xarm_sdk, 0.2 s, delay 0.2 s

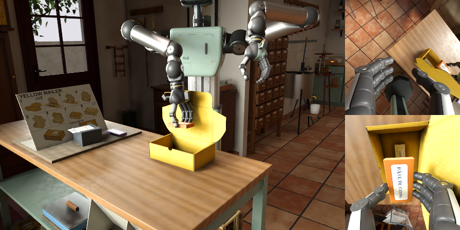R 564 36 167, 10 14 -99, -93 36 -4, 50, tips 0 -38 145, 23 31 146, 0 29 147, -23 28 147. L 482 330 355, 41 -1 -91, 31 -94 15, 40, tips 0 30 145, 23 -28 147, 0 -28 146, -23 -28 146. Base. Camera 1715 358 510, -92 -29 -25, -30 95 -3
right.set_servo_cartesian([564.5, 35.7, 167.5, -177.8, 9.6, -111.0])
right.set_gripper_position(334)
right.move_thumb(0.0, -38.3, 144.5)
right.move_index(23.0, 31.3, 145.8)
right.move_middle(0.0, 29.0, 146.7)
right.move_ring(-23.0, 28.1, 146.5)
left.set_servo_cartesian([482.1, 329.6, 354.7, 170.6, -22.6, 21.7])
left.set_gripper_position(272)
left.move_thumb(0.0, 29.9, 144.7)
left.move_index(23.0, -28.2, 146.5)
left.move_middle(0.0, -28.2, 146.4)
left.move_ring(-23.0, -28.1, 146.2)
base.move(0.0, 0.0, 0.0)

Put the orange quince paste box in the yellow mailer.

right.set_servo_cartesian([572.8, 35.5, 84.4, -180.8, 6.2, -111.3])
right.set_gripper_position(234)
right.move_thumb(0.0, -22.3, 142.0)
right.move_index(23.0, 29.9, 145.6)
right.move_middle(0.0, 16.8, 144.0)
right.move_ring(-23.0, 15.3, 143.6)
left.set_servo_cartesian([482.5, 330.2, 354.3, 170.7, -22.7, 21.7])
left.move_thumb(0.0, 30.3, 144.6)
left.move_index(23.0, -28.2, 146.4)
left.move_middle(0.0, -28.2, 146.3)
base.move(-0.1, -0.1, 0.0)
